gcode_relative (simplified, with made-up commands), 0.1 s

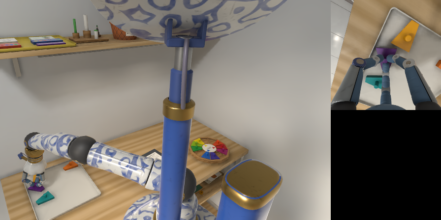R 664 331 41, 16 12 -98, -4 -99 -13, 10, tips 0 -14 146, 10 5 147, -11 7 146. Base. Camera -322 413 856, 67 -59 -44, -64 -77 5

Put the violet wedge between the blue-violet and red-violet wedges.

G91 G1 X-0.7 Y-2.2 Z11.9 A0.0 B0.0 C0.2 S0.0
